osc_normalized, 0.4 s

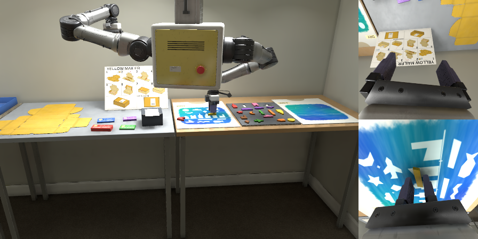R 378 -94 42, 0 0 -100, -94 -34 0, 24. L 366 515 446, 0 0 -100, 0 100 0, 94. Base. Camera -1267 -189 613, 92 17 -36, 18 -98 -1

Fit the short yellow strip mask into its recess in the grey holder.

[-0.005, -0.003, -0.041, 0.000, 0.000, 0.000, 0.49, 0.000, 0.000, 0.000, 0.000, 0.000, 0.000, -1.00, 0.000, 0.000, 0.000]
